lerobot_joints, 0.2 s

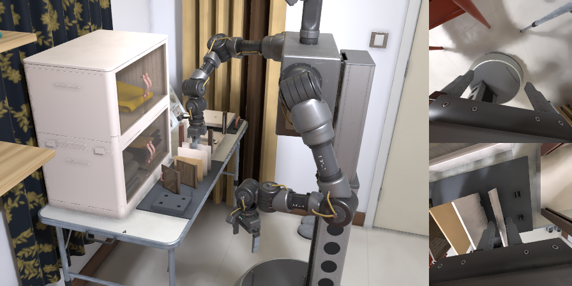R joints 84 29 -123 96 -55 -9 -17, 486 -247 111, 0 0 -100, -12 -99 0, 25. L joints -29 9 -17 118 1 -87 58, 209 210 -10, 0 -1 -100, 65 -76 1, 110. Torso joints 801. Base. Camera 122 1481 1006, 14 -89 -44, -99 -17 2
{"right_j1.pos": 83.8, "right_j2.pos": 29.1, "right_j3.pos": -122.6, "right_j4.pos": 96.2, "right_j5.pos": -54.9, "right_j6.pos": -9.1, "right_j7.pos": -17.3, "right_grip.pos": 23, "left_j1.pos": -28.6, "left_j2.pos": 8.9, "left_j3.pos": -16.7, "left_j4.pos": 117.5, "left_j5.pos": 1.5, "left_j6.pos": -87.3, "left_j7.pos": 58.1, "left_grip.pos": 100, "t1.pos": 800.6, "forward.pos": 0.0, "left.pos": 0.0, "turn_left.pos": 0.0}

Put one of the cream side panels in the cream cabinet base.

{"right_j1.pos": 83.3, "right_j2.pos": 28.9, "right_j3.pos": -122.6, "right_j4.pos": 95.6, "right_j5.pos": -54.6, "right_j6.pos": -9.2, "right_j7.pos": -17.6, "right_grip.pos": 23, "left_j1.pos": -28.7, "left_j2.pos": 8.9, "left_j3.pos": -16.6, "left_j4.pos": 117.5, "left_j5.pos": 1.5, "left_j6.pos": -87.3, "left_j7.pos": 58.0, "left_grip.pos": 100, "t1.pos": 800.7, "forward.pos": 0.0, "left.pos": 0.0, "turn_left.pos": 0.0}
